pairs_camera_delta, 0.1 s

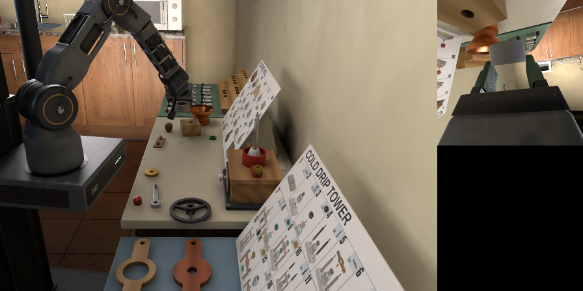R -138 -174 1420, 4 27 96, -100 -5 5, 55. Base. Camera 547, 3 -91 -41

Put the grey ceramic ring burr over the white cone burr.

position x=+30 y=+2 z=-60 rotation rx=-0.2 ry=+4.1 rz=+1.8 grip=-10 | base forward=+0 left=+0 turn_left=+0.0
